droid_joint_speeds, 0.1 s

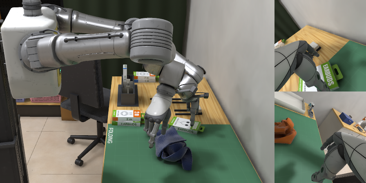R joints 96 69 -109 129 107 -92 -152, 446 -339 1013, -1 0 -100, -72 -70 1, 53, tips 11 4 134, 16 99 135, 7 47 80, -11 44 71. L joints 87 7 -104 45 -111 76 -52, 729 -17 880, 14 -7 -99, -50 -87 -1, 68, tips 9 6 134, 16 -108 135, 7 -47 80, -11 -43 71. Torso joints 795. Base. Camera 143 -1241 1636, 22 88 -43, 97 -23 2

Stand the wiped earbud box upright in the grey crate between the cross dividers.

[0.00, 0.00, 0.00, 0.00, 0.00, 0.00, 0.00, 0.49, 0.000, 0.000, 0.000, 0.000, 0.000, 0.000, 0.000, 0.000, 0.000, 0.000, 0.000, 0.000, -0.10, -0.28, 0.04, -0.54, 0.00, -0.07, -0.28, 0.35, 0.000, 0.000, 0.000, 0.000, 0.000, 0.000, 0.000, 0.000, 0.000, 0.000, 0.000, 0.000, 0.001, 0.000, 0.000, 0.00]
